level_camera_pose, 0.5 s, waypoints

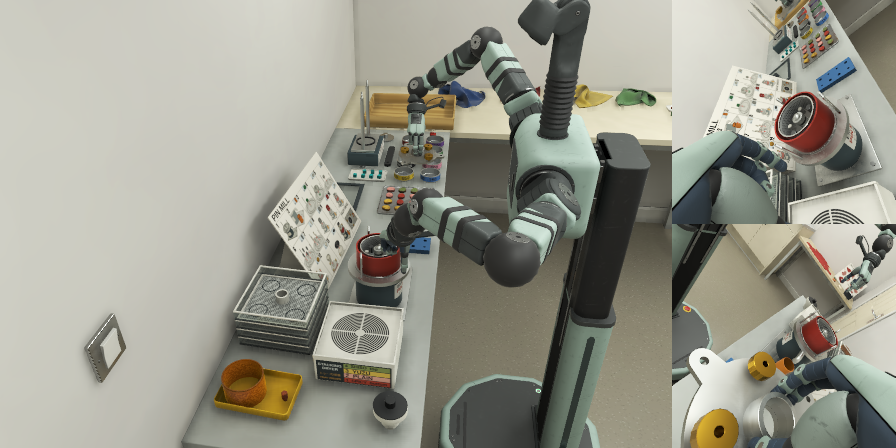R 230 845 1714, 0 100 0, -19 0 -98, 35, tips 13 15 104, 20 62 106, 5 63 105, -9 36 47. L 103 824 1085, 0 100 0, 31 0 -95, 41, tips 13 -2 104, 12 -76 106, 5 -37 63, -8 -34 56. Base. Camera 1118, -3 55 84, 100 5 0
R557711678500600500481500402035t500500500i500500500m500500500r500500500 L526706521500600500531500405041t500500500i500500500m500500500r500500500 B500500500

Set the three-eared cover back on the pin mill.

R558711678500600500481500402020t502531490i498485497m500484494 Li500501500m500500501r500500499 B484637500
